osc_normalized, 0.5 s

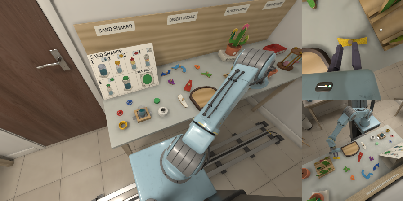R 355 -614 53, 59 -22 -78, -34 -94 0, 25. Base. Camera 9 157 648, 57 -22 -79, -37 -93 0

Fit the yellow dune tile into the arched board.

[0.071, -0.029, -0.145, 0.000, 0.000, 0.000, 0.32, 0.000, 0.000, 0.000]
